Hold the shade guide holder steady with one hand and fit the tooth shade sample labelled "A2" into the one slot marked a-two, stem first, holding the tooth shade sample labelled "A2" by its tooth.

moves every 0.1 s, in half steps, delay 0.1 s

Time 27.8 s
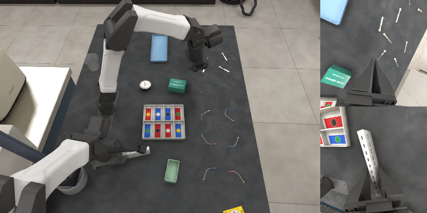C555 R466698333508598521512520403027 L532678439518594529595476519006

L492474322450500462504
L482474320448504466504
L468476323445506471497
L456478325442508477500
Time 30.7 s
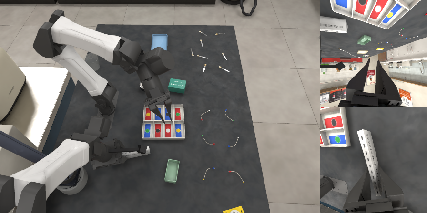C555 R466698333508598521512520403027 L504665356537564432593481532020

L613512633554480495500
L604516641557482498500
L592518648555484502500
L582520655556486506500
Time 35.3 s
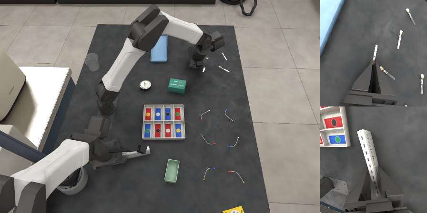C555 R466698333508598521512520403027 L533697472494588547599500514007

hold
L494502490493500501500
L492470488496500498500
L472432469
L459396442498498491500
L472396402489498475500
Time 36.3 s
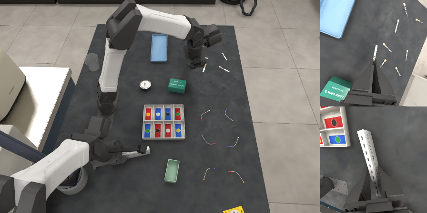C555 R466698333508598521512520403027 L530679447512593536597481517007

L503478323449498457500
L493476324447500462500
L483476322445502466500
L470476323443504473500
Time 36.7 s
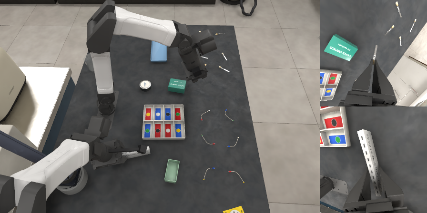C555 R466698333508598521512520403027 L531676417535593508590464526007

L458476326440506478500
L445476330440508484500
L434476336440510489500
L423478341439514495500
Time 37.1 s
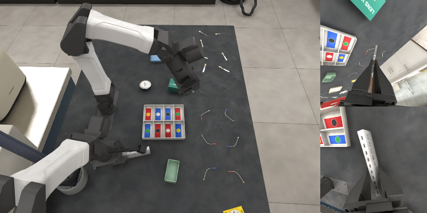C555 R466698333508598521512520403027 L524672388546586476586464535007

L411478346439516501500
L395478355439520506500
L385478364440522511500
L373478372442526517500
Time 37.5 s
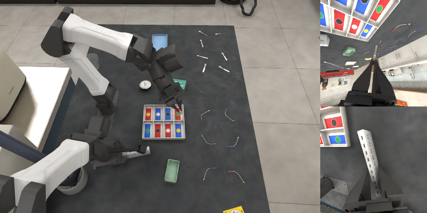C555 R466698333508598521512520403027 L510668363541571443590478537007

L366482383445528520500
L372500408458524519500
L386522433471518515500
L413538457484510509500
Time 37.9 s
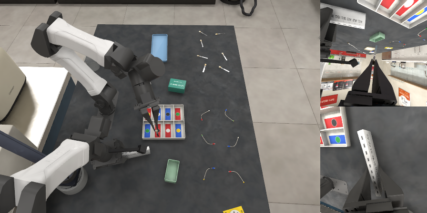C555 R466698333508598521512520403027 L489666345525555420596497528007

L439542474
L467532487
L485518495
hold
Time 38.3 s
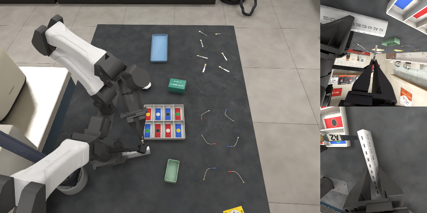C555 R466698333508598521512520403027 L479672340521551417597501524007

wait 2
L496510501501500504500
L494514503504502507500
L490522504505504512500
L487526504505506514500
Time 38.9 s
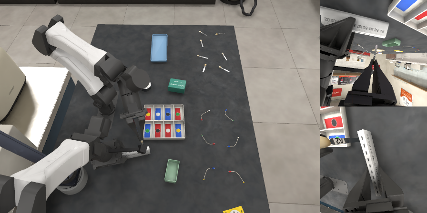C555 R466698333508598521512520403027 L478673340520552417597502524007

L489524502504506510500
L493522504
L493520504501502504500
L494518503
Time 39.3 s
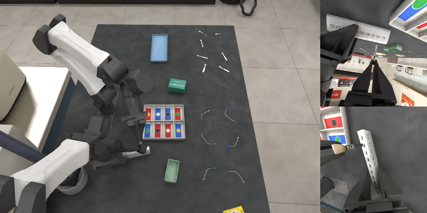C555 R466698333508598521512520403027 L477676341515555418597506522007

L496514501
hold
hold
hold
hold
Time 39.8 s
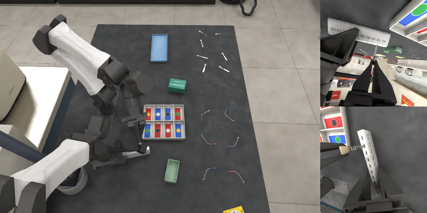C555 R466698333508598521512520403027 L477677341515555418597507522007

L501500499
L503496497
L501502499
L500506500
L500510500
L500514500
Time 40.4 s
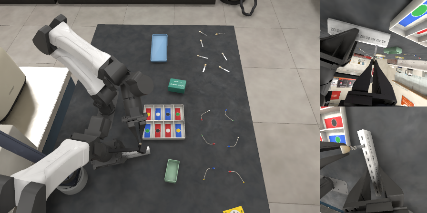C555 R466698333508598521512520403027 L477678341514555418597507522007

hold
L496510501
L496510501
hold
hold
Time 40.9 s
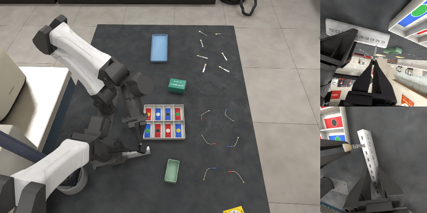C555 R466698333508598521512520403027 L477678341515555418597507522007

L496514504
L496516504
L494516505
hold
hold
hold
R496512496497502503506
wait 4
R497512494 L491514508
L491514511
hold
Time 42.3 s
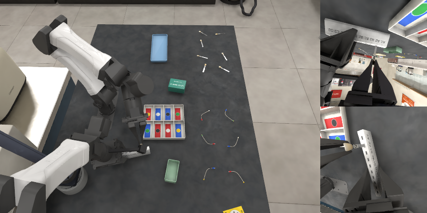C555 R466698333508598521511520403027 L477678341515554417598506521007

L491514511
hold
hold
hold
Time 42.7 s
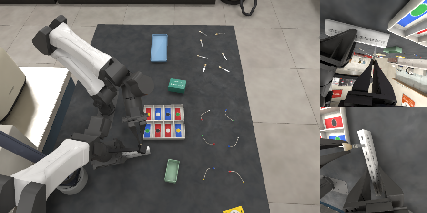C555 R466698333508598521511520403027 L477678341515554417598506521007

L491508505499494499500
L494502503496488493500
L496508501497488494500
L497514500
L499516501501498501500
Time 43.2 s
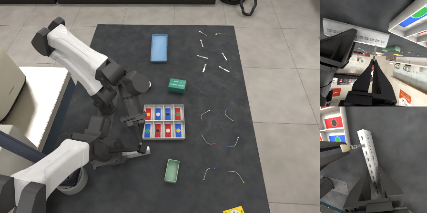C555 R466698333508598521511520403027 L477678341520551416597504525007

hold
L499508501
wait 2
L499506501501498499500
L497506500500498497500
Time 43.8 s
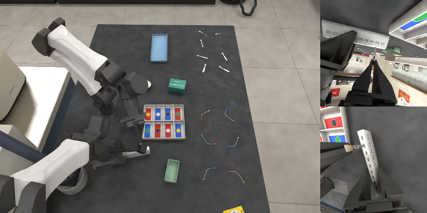C555 R466698333508598521511520403027 L477680341521551417596504526007

L497514500501498499500
L496522501501498501500
L497528503503500503500
L497530503
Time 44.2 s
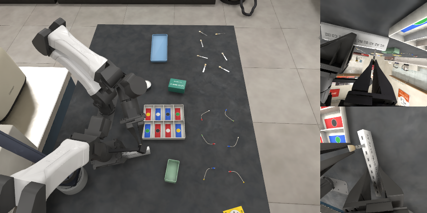C555 R466698333508598521511520403027 L477681341522551417596503527007

L497528503
L496526501501500501500
L496524501
L497522503
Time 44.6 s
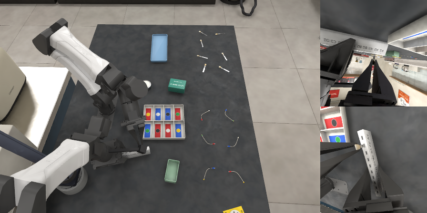C555 R466698333508598521511520403027 L477684341521552417596503527007

hold
hold
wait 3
R497512494497500503519 L497508503501500501513
L499504501
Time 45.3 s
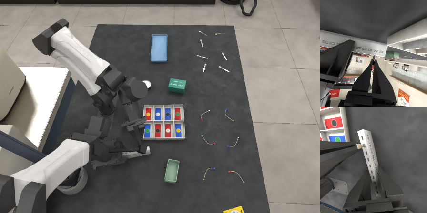C555 R466698333508598521511520403027 L477685341522551417596502527007

L497502500
R497514484 L499500501
R496500487494502503500 L501492501500500500500
R499480490 L503480503499500499500
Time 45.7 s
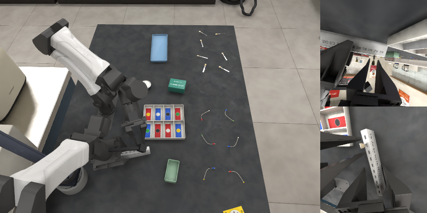C555 R466698334508597523512522403046 L477685341522552417596503527020

R499452493496502501500 L505460503
R499422501501500499500 L514440506497500494500
R497400508 L525426513
R493394507507502496500 L533424525499502499500
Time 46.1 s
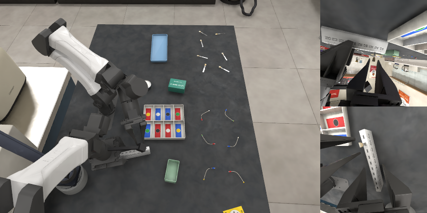C555 R465694333507598519512518402046 L477681342522552417596503527020

R489406502 L539426535
R486424499 L542430538
R490448498 L536438535
L531448529497500500500
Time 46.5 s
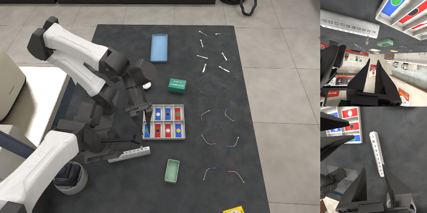C555 R464679333508597521511521403046 L483670347522552417596502527020

L519464518
R499482501503500497500 L511478509
R500482503
hold
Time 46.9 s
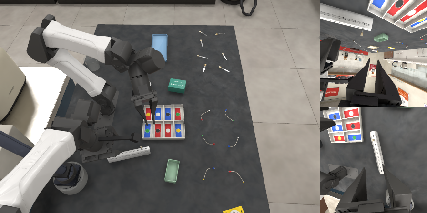C555 R463677333508598521511520403046 L487664351522552417596502527020

hold
hold
hold
hold
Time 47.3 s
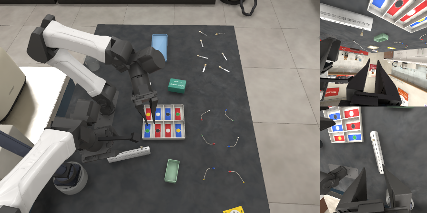C555 R463677333508597521511520403046 L487664351522552417596502527020

hold
hold
hold
hold
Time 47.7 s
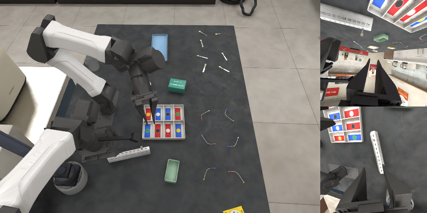C555 R463677333508597521511520403046 L487664351522552417596502527020

done
